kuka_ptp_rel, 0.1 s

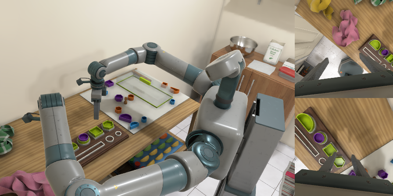R joints 96 22 -94 90 95 -88 43, 641 -67 108, 1 0 -100, 42 -91 0, 62. L joints 111 59 -94 106 104 -100 76, 553 369 226, -1 0 -100, 48 -88 0, 128. Torso joints 639. Base. Camera 86 917 1023, 23 -78 -58, -93 -36 11

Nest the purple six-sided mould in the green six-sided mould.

R: PTP_REL {A1 0.43, A2 2.56, A3 -0.44, A4 1.00, A5 0.19, A6 0.14, A7 -1.81}
L: PTP_REL {A1 0.14, A2 -0.04, A3 0.06, A4 -0.14, A5 0.12, A6 -0.17, A7 -0.06}
SET_torso({t1 -1.9})
